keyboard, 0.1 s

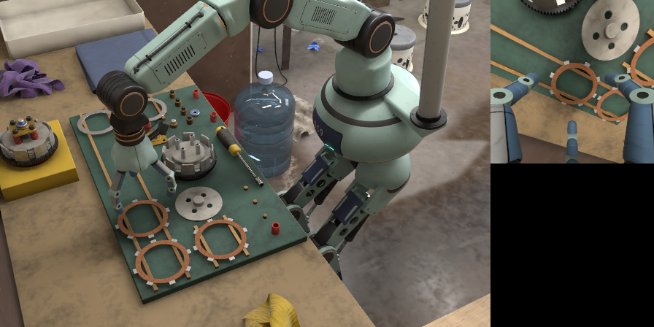R -225 837 842, 1 100 1, 40 0 -91, 111, tips 0 -64 147, 55 32 146, -55 32 147. Base. Camera 940, 0 67 74, 100 0 0

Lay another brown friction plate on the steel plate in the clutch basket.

> a1 f9 s3
